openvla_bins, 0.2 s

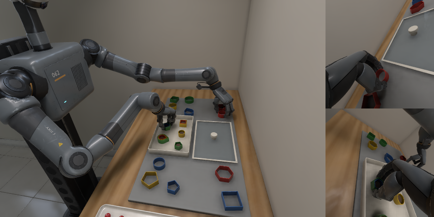R 19 82 940, 8 85 52, 67 -43 60, 36, tips 17 20 124, 26 72 125, 6 72 125, -13 42 57. L 318 23 986, 9 85 53, -67 -34 66, 35, tips 16 -20 123, 26 -71 125, 6 -71 124, -13 -40 62. Base. Camera 606, -9 -85 -53

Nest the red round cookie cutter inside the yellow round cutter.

128 129 129 128 128 128 101 128 126 128 128 130 128 128 130 128 128 128 128 126 117 121 128 128 128 54 128 128 129 128 128 128 128 128 128 128 128 127 128 128 128
